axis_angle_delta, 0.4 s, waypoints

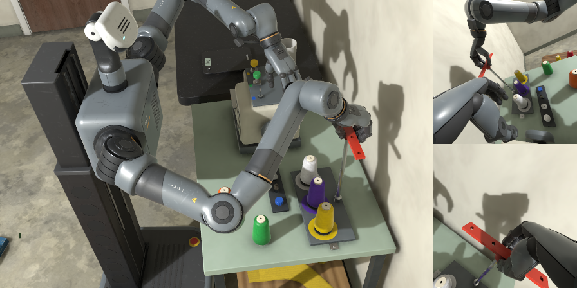R 673 -70 298, -2 17 -99, 97 23 2, 18, tips 16 31 122, 25 67 125, 6 63 124, -14 58 120. L 499 137 291, 0 0 -100, -60 80 0, 56, tips 17 -10 124, 27 -83 125, 6 -83 125, -16 -82 121. Camera 430 -995 1184, -9 71 -70, 100 4 -8

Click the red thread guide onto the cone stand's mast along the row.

right position: 0.0 0.0 2.0; rotation: -0.99 -0.17 0.00 2.5; gripper: 5.4; thumb: 0.1 -2.1 0.1; index: 0.1 1.7 0.0; middle: 0.0 1.9 0.1; ring: -0.2 2.3 0.1
left position: 0.0 0.0 -0.1; gripper: 5.7; thumb: 0.0 0.0 0.0; index: 0.0 -0.1 0.0; middle: 0.0 -0.1 0.0; ring: 0.0 0.0 0.0
